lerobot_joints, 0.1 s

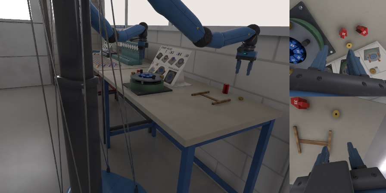R joints 45 48 55 0 -103 -28, 509 -650 189, 0 0 -100, -29 -96 0, 48. L joints -15 44 62 0 -107 -63, 652 64 190, 0 0 -100, 98 21 0, 48. Torso joints 805. Base. Camera -696 -565 402, 86 38 -34, 41 -91 4
{"right_j1.pos": 45.3, "right_j2.pos": 48.1, "right_j3.pos": 54.9, "right_j4.pos": 0.2, "right_j5.pos": -103.1, "right_j6.pos": -28.2, "right_grip.pos": 51, "left_j1.pos": -14.7, "left_j2.pos": 44.3, "left_j3.pos": 62.4, "left_j4.pos": 0.1, "left_j5.pos": -106.8, "left_j6.pos": -62.9, "left_grip.pos": 51, "t1.pos": 805.3, "forward.pos": 0.0, "left.pos": 0.0, "turn_left.pos": 0.0}

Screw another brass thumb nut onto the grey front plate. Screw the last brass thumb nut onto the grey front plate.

{"right_j1.pos": 45.1, "right_j2.pos": 48.8, "right_j3.pos": 53.3, "right_j4.pos": 0.1, "right_j5.pos": -102.3, "right_j6.pos": -28.1, "right_grip.pos": 51, "left_j1.pos": -14.8, "left_j2.pos": 44.9, "left_j3.pos": 60.9, "left_j4.pos": 0.1, "left_j5.pos": -106.1, "left_j6.pos": -62.9, "left_grip.pos": 51, "t1.pos": 805.3, "forward.pos": 18.6, "left.pos": -6.1, "turn_left.pos": 0.0}
